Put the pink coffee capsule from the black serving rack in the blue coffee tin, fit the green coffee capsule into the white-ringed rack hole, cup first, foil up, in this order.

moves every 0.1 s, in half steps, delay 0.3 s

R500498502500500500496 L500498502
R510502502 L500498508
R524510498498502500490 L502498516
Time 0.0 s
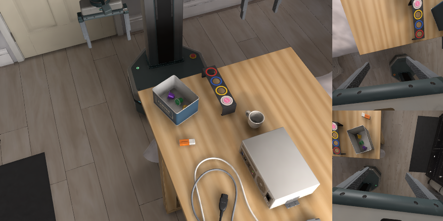C556 R444717473500600500403500474128e380663529 L586736527500600500403500474128e644681589

R554524494496506500500 L502498530
R588538486494508500491 L504498548
R620552481492510500500 L506498564
R640560477492512500492e604502444 L508498576
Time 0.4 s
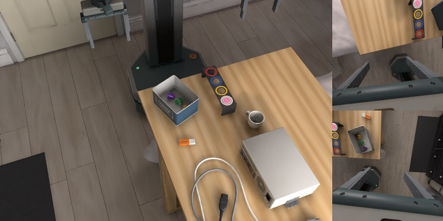C556 R446719473500600500403500475116e382663528 L586736529500600500403500474128e645681590

R650566475490514500500e616504443 L510500580
R652566475490514500491e624508445 L508500580
R652568475490514498500e628514447 L506500570
R654568475490514498491 L502498554
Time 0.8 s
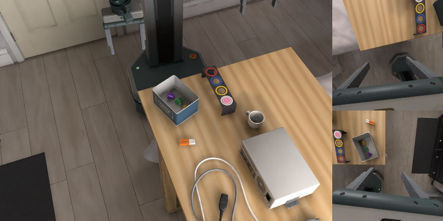C556 R465727469499600496402499481099e395663520 L588736539500600500403500474128e649682597

R654570473490514498500 L500498536
R654570473488514498492 L500498520
R652570473488512498500 L500498510
R652568473488512496491
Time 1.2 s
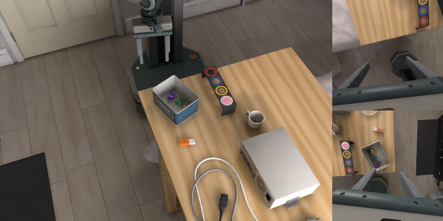C556 R488738465499600492401498489081e415665513 L588736548500600500403500474128e651682603

R652568473490512496500e654544483
R652568473490514496492e660550491
R652568473488514496500
R652568473488514496496
